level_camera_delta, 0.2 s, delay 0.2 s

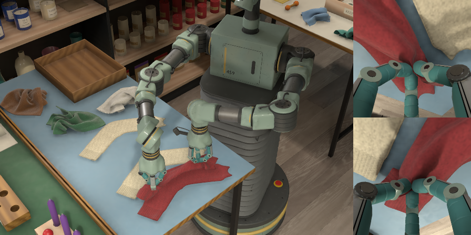R -108 1256 1104, 0 100 0, 89 0 -45, 2, tips 0 -10 143, 7 4 143, -8 5 143. L 60 1255 1225, 0 100 0, -17 0 99, 0, tips 0 10 143, 5 -5 142, -5 -5 142. Base. Camera 1315, -1 65 76, 100 2 0

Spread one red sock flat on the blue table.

R500500500500500500520t500521486i473484477m527484476 L498500501500500500524t500478485i475516477m525516477 B500500500
